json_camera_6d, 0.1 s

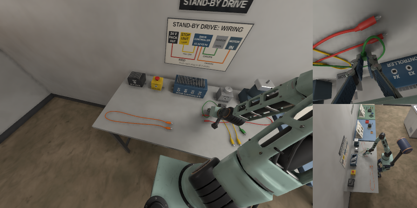R 384 47 736, 15 -3 99, -97 -21 14, 12. Base. Camera 642, 0 -61 -79
{"arm": {"position": [0.384, 0.047, 0.736], "rotation": [-0.202, 0.978, 0.057, -0.968, -0.208, 0.142], "gripper": 0.012}, "base": [0.000, 0.000, 0.000]}

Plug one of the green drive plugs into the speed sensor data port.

{"arm": {"position": [0.384, 0.049, 0.739], "rotation": [-0.203, 0.978, 0.056, -0.968, -0.209, 0.142], "gripper": 0.000}, "base": [0.000, 0.000, 0.000]}
